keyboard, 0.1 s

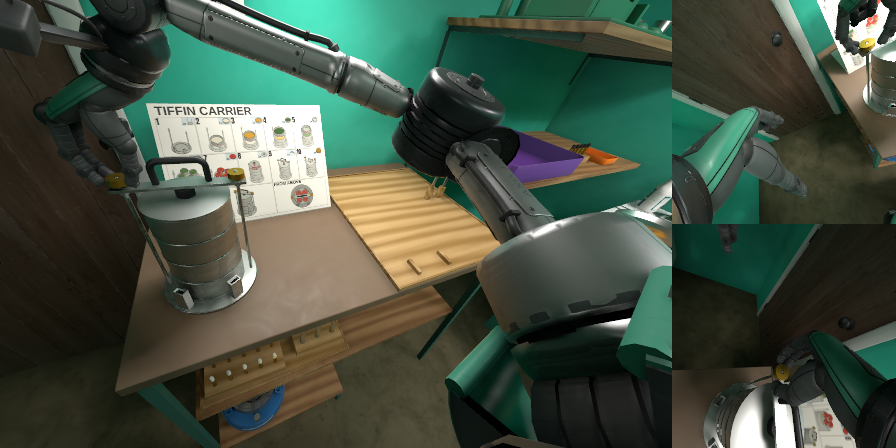R -286 191 301, 1 100 -1, -99 1 14, 28, tips 15 26 124, 24 69 126, 6 69 126, -10 40 61, -21 39 56. L -412 158 76, 0 100 0, 57 0 -82, 96, tips 15 12 123, 21 -106 124, 4 -106 125, -13 -107 122, -28 -104 102. Base. Head -35 29. Camera 440, 7 62 78, 99 -11 0

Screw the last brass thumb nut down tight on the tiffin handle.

R> q1 little 0 0 1
